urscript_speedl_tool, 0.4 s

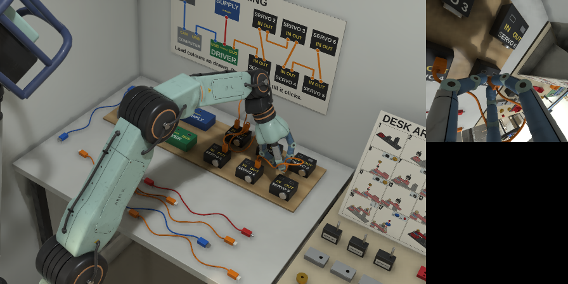R 255 1059 1193, 45 86 -23, 72 -50 -48, 20, tips 0 -29 146, 10 -8 142, -11 -7 142. Base. Camera 1152, 3 64 77, 100 -5 0

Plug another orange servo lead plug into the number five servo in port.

speedl(in_tool([0.000, -0.010, 0.017, 0.00, 0.00, 0.00]), a=5)
rq_move(194)
set_thumb([0.000, 0.000, 0.000])
set_index([0.000, 0.000, 0.000])
set_middle([0.000, 0.000, 0.000])
set_base([0.000, 0.000, 0.000])
